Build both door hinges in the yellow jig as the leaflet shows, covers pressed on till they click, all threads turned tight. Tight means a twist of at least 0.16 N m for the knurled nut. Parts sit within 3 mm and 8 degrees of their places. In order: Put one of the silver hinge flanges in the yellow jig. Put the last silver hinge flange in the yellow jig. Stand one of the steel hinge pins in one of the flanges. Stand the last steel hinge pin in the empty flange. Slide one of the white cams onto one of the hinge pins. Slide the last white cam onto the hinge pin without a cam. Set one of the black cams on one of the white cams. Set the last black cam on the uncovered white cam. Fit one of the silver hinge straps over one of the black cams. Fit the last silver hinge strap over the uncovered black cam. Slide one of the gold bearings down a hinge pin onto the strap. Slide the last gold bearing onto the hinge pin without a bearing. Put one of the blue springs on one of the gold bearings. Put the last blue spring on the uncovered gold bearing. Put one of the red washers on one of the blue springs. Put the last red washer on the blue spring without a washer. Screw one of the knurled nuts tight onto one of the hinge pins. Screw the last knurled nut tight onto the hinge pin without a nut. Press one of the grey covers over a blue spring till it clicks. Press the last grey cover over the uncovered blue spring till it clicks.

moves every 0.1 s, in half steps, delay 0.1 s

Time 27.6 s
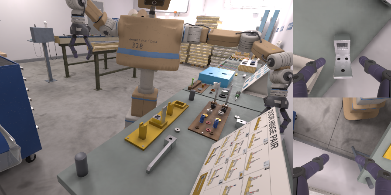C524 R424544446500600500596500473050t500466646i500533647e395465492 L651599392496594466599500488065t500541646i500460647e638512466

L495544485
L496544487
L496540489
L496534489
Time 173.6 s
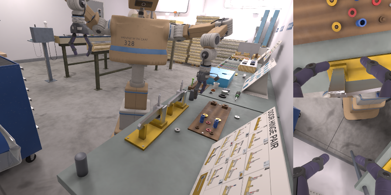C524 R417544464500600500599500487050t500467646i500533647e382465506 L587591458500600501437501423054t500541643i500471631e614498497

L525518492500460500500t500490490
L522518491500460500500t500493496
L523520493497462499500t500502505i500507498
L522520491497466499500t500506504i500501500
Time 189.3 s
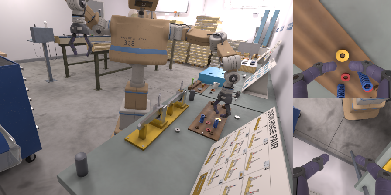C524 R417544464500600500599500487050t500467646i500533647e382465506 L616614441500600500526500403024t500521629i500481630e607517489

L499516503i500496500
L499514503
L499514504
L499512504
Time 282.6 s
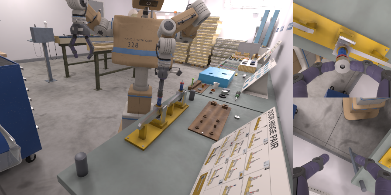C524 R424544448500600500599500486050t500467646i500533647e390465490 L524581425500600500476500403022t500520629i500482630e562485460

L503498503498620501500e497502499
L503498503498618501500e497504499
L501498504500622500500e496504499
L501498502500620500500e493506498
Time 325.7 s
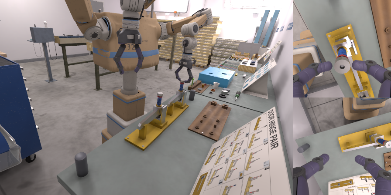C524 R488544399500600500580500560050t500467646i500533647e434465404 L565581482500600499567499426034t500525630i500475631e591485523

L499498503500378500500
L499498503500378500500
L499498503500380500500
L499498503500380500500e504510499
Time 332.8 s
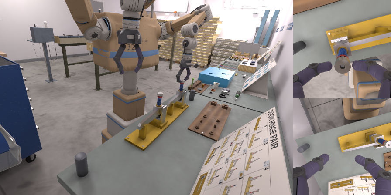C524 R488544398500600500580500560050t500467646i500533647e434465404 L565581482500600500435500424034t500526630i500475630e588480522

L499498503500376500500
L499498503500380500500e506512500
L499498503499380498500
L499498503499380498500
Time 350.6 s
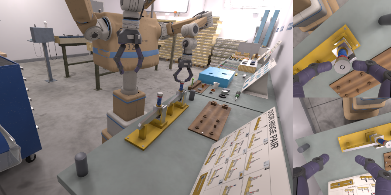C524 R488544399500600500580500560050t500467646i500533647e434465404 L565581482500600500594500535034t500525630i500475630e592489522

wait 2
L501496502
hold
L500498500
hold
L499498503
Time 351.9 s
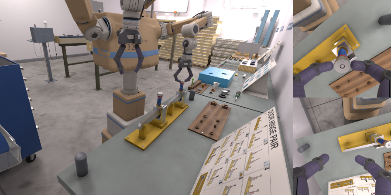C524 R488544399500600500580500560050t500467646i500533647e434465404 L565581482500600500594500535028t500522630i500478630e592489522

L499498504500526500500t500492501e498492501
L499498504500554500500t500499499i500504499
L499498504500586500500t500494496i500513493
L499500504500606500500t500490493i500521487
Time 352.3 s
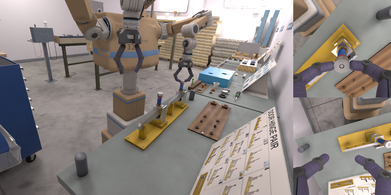C524 R488544399500600500580500560050t500467646i500533647e434465404 L565581482500600500599500517024t500520631i500480631e591487522

L499498504500596500500i500519489
L499498503500576500500t500487494i500521489e496488499
L499498503500544500500
hold
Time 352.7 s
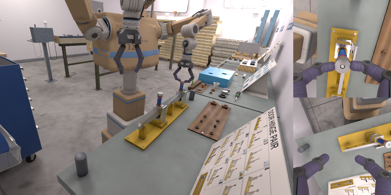C524 R488544398500600500580500560050t500467646i500533647e434465404 L565581482500600500588500453022t500520629i500481629e591486522

Lt500486493
hold
hold
hold
L499498503498512501500
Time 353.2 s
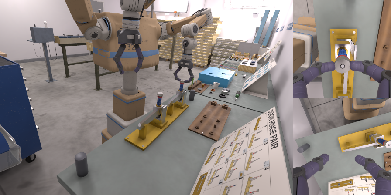C524 R488544398500600500580500560050t500467646i500533647e434465404 L565581482500600500585500447022t500520629i500482630e590485522

L499498503498526501500
L501498504500530500500
L501498504500532500500
L499498503500532500500
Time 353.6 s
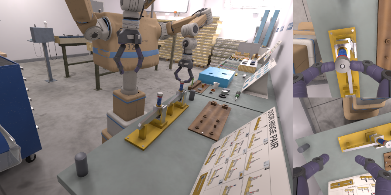C524 R488544399500600500580500560050t500467646i500533647e434465404 L565581482500600500575500433022t500520629i500482630e590485522

L499498503500532500500
L499498503500530500500
L501498502500530500500
L501498502498532501500
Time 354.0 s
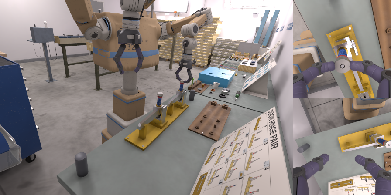C524 R488544399500600500580500560050t500467646i500533647e434465404 L565581482500600500557500418022t500520629i500481630e590484522

L499498503498530501500
L499498503500530500500
L499498503500530500500
L501498502500532500500e495492497
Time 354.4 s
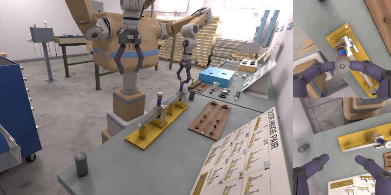C524 R488544399500600500580500560050t500467646i500533647e434465404 L565581482500600500538500407022t500520630i500481630e590484522

L501498502500532500500
L499498503498532501500
L499498503498530501500
L501498502500530500500
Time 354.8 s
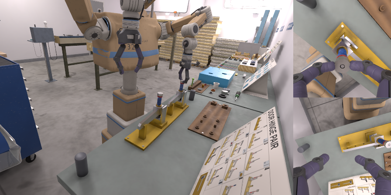C524 R488544398500600500580500560050t500467646i500533647e434465404 L565581482499600500515500401022t500520630i500481630e589483522

L501498502500530500500
L499498503500532500500
L499498503498532501500
L499498503498530501500
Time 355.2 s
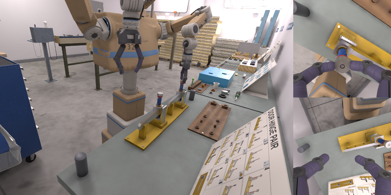C524 R488544399500600500580500560050t500467646i500533647e434465404 L565581482500600500493500400022t500520630i500481630e589482522

L499498503500530500500
L499498503500524500500
L501498502500516500500
L501498502499512498500
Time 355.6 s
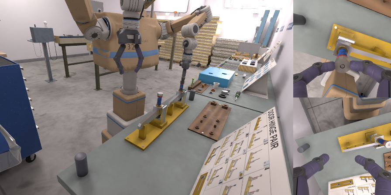C524 R488544399500600500580500560050t500467646i500533647e434465404 L565581482499600500475500403022t500520630i500481630e589482522

L499498503500498500500
hold
hold
hold
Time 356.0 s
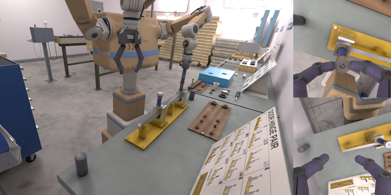C524 R488544398500600500580500560050t500467646i500533647e434465404 L565581482499600500475500403022t500520630i500481630e589482522

hold
Lt500491496i500515493
Lt500498499i500504499
Lt500502500i500499500
Lt500504500i500496500
Lt500506500i500493500
Lt500513501i500487500
Lt500509501i500489500
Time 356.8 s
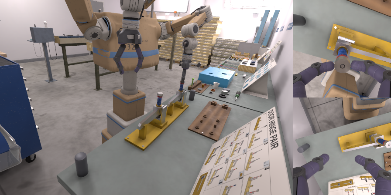C524 R488544399500600500580500560050t500467646i500533647e434465404 L565581482499600500475500403032t500525630i500477630e589482522

Li500493500
L499494503i500498500
L499480503t500499500
L499464503t500499499
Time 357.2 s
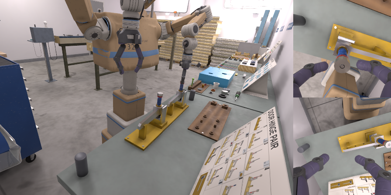C524 R488544399500600500580500560050t500467646i500533647e434465404 L565581482499600500475500403049t500533631i500468631e589482522

L499450503
L501446504
L502452506
L506464511500498500500
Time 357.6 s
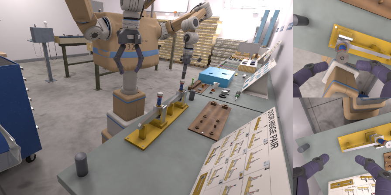C524 R488544399500600500580500560050t500467646i500533647e434465404 L565572482499600500475500403047t500532630i500468631e587476525

L517484520500494500500
L529504533500490500500
L540520546500484500500
L550532558500476500500e532520549
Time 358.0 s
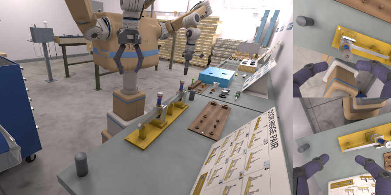C524 R488544398500600500580500560050t500467646i500533647e434465404 L569569487499600500480500402048t500532630i500468631e591476533

L561542567500468500500
L567550573500462500500
L569556577501460497500e545564574
L566558576501462497500
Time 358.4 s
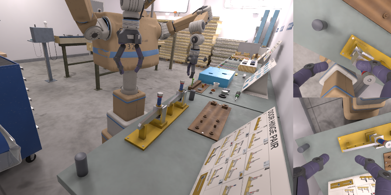C524 R488544399500600500580500560050t500467646i500533647e434465404 L580577498499600499500499400048t500532630i500468631e597481544

L559558565499468498500e528568567
L546558553499476498500e519560553
L534556540499486498500e510548532
L524550528e508546518
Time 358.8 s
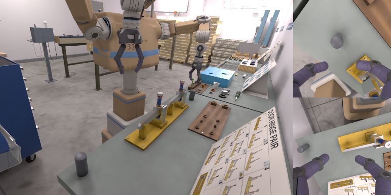C524 R488544399500600500580500560050t500467646i500533647e434465404 L593590512499600499524500403048t500532630i500468631e604495559

L511540515e506542506
L502528506e504528499
L498514501e501516497
hold
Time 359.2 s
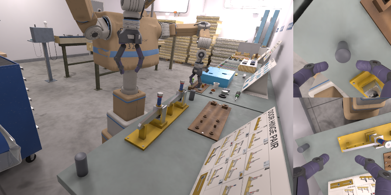C524 R488544399500600500580500561050t500467646i500533647e434465404 L597600516499600499526500403048t500532630i500468631e605503562

L498496501
hold
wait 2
L497498499
hold
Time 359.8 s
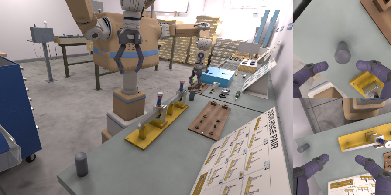C524 R488544399500600500580500560050t500467646i500533647e434465404 L597600516500600499526499403048t500532630i500468631e605503562

hold
hold
L496510501
L496522501502498499500
L498530501
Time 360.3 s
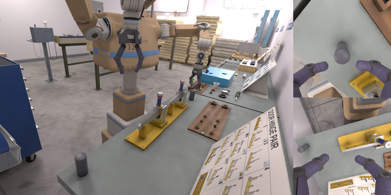C524 R488544399500600500580500560050t500467646i500533647e434465404 L597601515500600499526499403048t500532630i500468631e605504561

L498532501
L497530503e503528495
L497526503e503532497
L498518501
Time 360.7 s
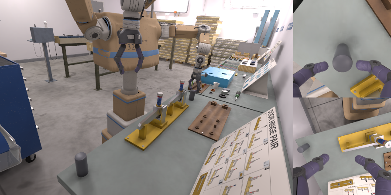C524 R488544399500600500580500560050t500467646i500533647e434465404 L596608516500600500527500404048t500532630i500468631e605508559

L498512501
hold
L498500501
hold
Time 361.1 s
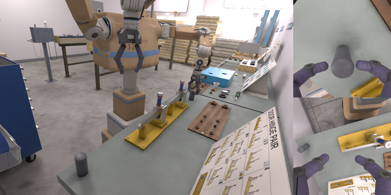C524 R488544399500600500580500560050t500467646i500533647e434465404 L597612516500600500527500404048t500532630i500468631e606511559

hold
Lt500495500i500506500
Lt500489500i500512500
Li500512500
Lt500495500i500505500
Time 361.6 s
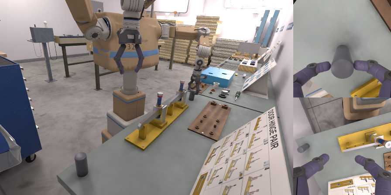C524 R488544399500600500580500560050t500467646i500533647e434465404 L597612516500600500527500404035t500526630i500474631e606512559

Lt500501499i500502498
Lt500499498i500506496
Lt500496497i500509495
hold
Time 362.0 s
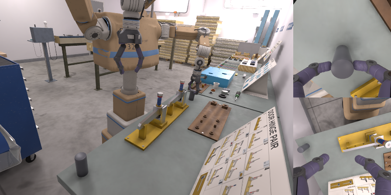C524 R488544399500600500580500560050t500467646i500533647e434465404 L597612516500600500527500404034t500526630i500476630e606512559

L498494501t500494498i500509497
L498484501t500494498
L498474501
L497460503
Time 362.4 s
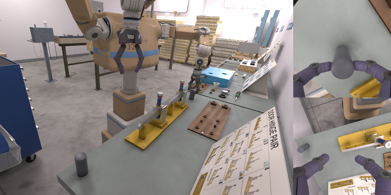C524 R488544399500600500580500560050t500467646i500533647e434465404 L597610515500600500527500404032t500525629i500477630e606511559

L496450501500502500500
L492440496500504500500
L486430490501508502500
L474422483503518501500
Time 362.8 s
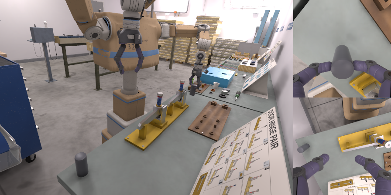C524 R488544399500600500580500560050t500467646i500533647e434465404 L596599515500600499525499403032t500525629i500476630e605506562

L462420472502528499500e491438465
L448414462500542500500e485426452
L437406453501552502500e479422446
L429404447501560502500e465412436
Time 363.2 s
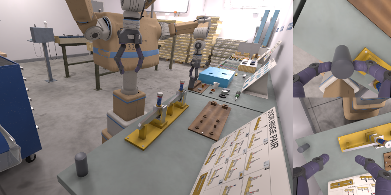C524 R488544399500600500580500560050t500467646i500533647e434465404 L588582509500600499501499400032t500525630i500476630e603494557

L423406443501564502500e456412434
L420408441501562502500
L424414445501556502500
L431428448501544502500
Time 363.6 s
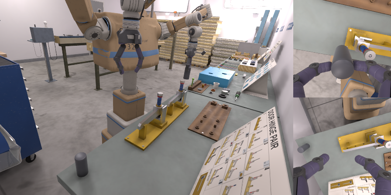C524 R488544399500600500580500560050t500467646i500533647e434465404 L570561495500600500455500411032t500525630i500477630e593474542

L440444456501530502500
L451468465501516502500
L462490472
L477510486
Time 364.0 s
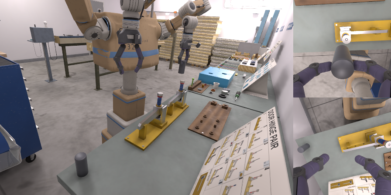C524 R488544399500600500580500560050t500467646i500533647e434465404 L561554488500600501442501418032t500525630i500477630e587469535

L490520495
L497516503
hold
L499498504498500501500
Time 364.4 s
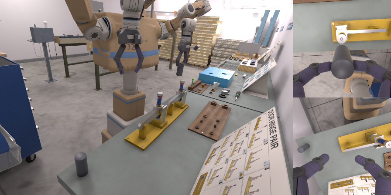C524 R488544399500600500580500560050t500467646i500533647e434465404 L559557486500600501442500418032t500525630i500477630e586470530

hold
hold
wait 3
L501498504
hold
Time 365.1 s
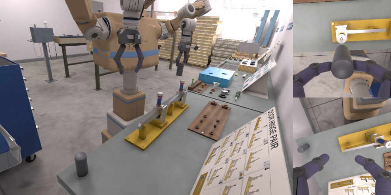C524 R488544399500600500580500560050t500467646i500533647e434465404 L559557486499600500442500418032t500525630i500477630e586470531

hold
Li500508498
hold
L504500499
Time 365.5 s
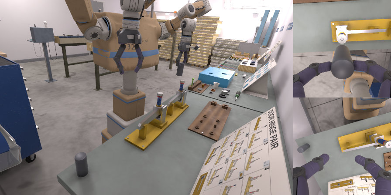C524 R488544399500600500580500560050t500467646i500533647e434465404 L559557487499600500442500418033t500525629i500476630e586470531

L514506491
L523510486
L525510486
L520512490497500499500
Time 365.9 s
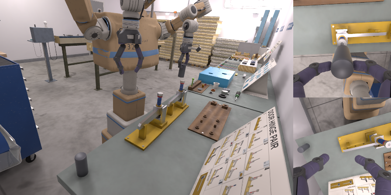C524 R488544399500600500580500560050t500467646i500533647e434465404 L562559484499600500442500418033t500525629i500476630e587472530

L511516494
L506520498
L502520499
L499520503
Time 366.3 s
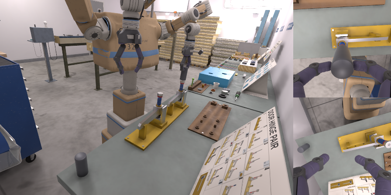C524 R488544399500600500580500560050t500467646i500533647e434465404 L565563482500600499442499418033t500525629i500476630e588474529

L499520503e502508493
L499522503
L499526503
L499532504
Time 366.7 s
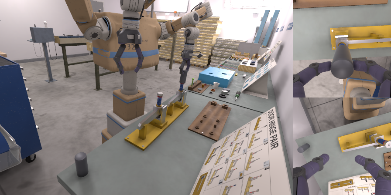C524 R488544399500600500580500560050t500467646i500533647e434465404 L565568482500600499442499418033t500525629i500476630e589476527

L499538503
L499538503
L499536503
L499528503500498500500
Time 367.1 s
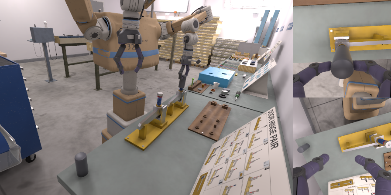C524 R488544398500600500580500560050t500467646i500533647e434465404 L565576482500600499442499418033t500525629i500476630e590482525

L499518503498494501500
L499510503498484501500
L499508504500472500500
L499506503500464500500
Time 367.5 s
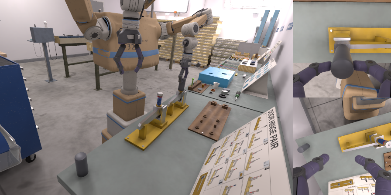C524 R488544399500600500580500560050t500467646i500533647e434465404 L565580482499600499449499414032t500525629i500476630e591485523

L499504503499464498500
L499500503499462498500
L499500503500462500500
L499500503500470500500
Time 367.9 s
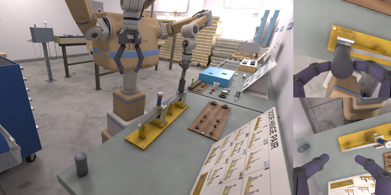C524 R488544399500600500580500560050t500467646i500533647e434465404 L565581482500600499474499403032t500525629i500476630e591487523

hold
L499498503500496500500
hold
hold
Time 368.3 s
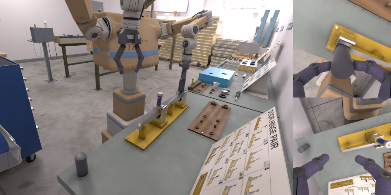C524 R488544399500600500580500560050t500467646i500533647e434465404 L565582482500600499484499401032t500525629i500476630e592488522

L499500503t500490496i500515494
L499502503t500486494i500521490
L499504503i500521489
L499508504t500485493i500522489
L499512504
L499514504i500522490
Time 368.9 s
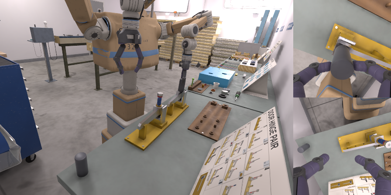C524 R488544399500600500580500560050t500467646i500533647e434465404 L565582482500600499484499401032t500524629i500476630e592488522

L499514504
L499514504
Lt500487495i500523489
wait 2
L501498502
